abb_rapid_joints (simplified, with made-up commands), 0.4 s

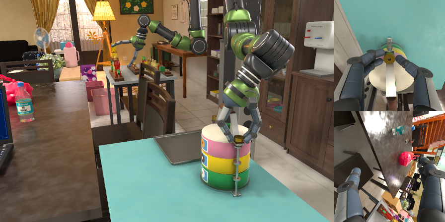R joints 12 -13 135 0 -109 0, 475 -305 1087, 79 -17 -59, 58 -12 80, 126, tips 0 -75 146, 12 74 147, -12 74 147. L joints 73 36 59 40 -93 94, 323 772 983, -1 0 -100, 96 -27 -1, 25, tips 0 22 145, 12 -18 146, -12 -21 146. Torso joints 757. Base. Camera 696 1388 1288, -26 -91 -31, -96 28 -3
T_ROB_R: MoveAbsJ [12.2,-12.5,135.0,0.0,-108.9,-0.1], v10, fine, tool0;
T_ROB_R: g_MoveTo 126.1;
T_ROB_R: Set_thumb [0.0,-74.9,145.6];
T_ROB_R: Set_index [11.5,73.7,146.7];
T_ROB_R: Set_middle [-11.5,73.7,146.7];
T_ROB_L: MoveAbsJ [72.8,36.0,58.7,39.6,-92.7,94.0], v10, fine, tool0;
T_ROB_L: g_MoveTo 24.7;
T_ROB_L: Set_thumb [0.0,22.1,145.1];
T_ROB_L: Set_index [11.5,-18.2,146.2];
T_ROB_L: Set_middle [-11.5,-21.3,146.1];
Set_torso [756.6];
Set_base [0.0,0.0,0.0];

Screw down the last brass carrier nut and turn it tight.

T_ROB_R: Set_index [11.5,73.6,146.8];
T_ROB_R: Set_middle [-11.5,73.6,146.8];
T_ROB_L: MoveAbsJ [72.8,34.8,60.7,39.6,-90.3,98.4], v20, fine, tool0;
T_ROB_L: g_MoveTo 31.2;
T_ROB_L: Set_thumb [0.0,24.8,145.1];
T_ROB_L: Set_index [11.5,-22.9,146.1];
T_ROB_L: Set_middle [-11.5,-23.3,146.1];
Set_base [0.1,0.1,0.0];
